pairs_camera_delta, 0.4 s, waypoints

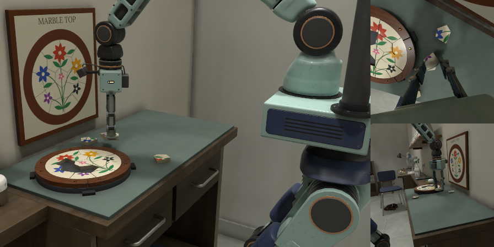R -220 16 1212, -5 95 31, -19 -32 93, 42. Base. Camera 468, 4 -95 -31

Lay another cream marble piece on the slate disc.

position x=-10 y=+15 z=-79 rotation rx=+0.8 ry=-20.8 rz=-7.0 grip=-6 | base forward=+0 left=+0 turn_left=+0.0
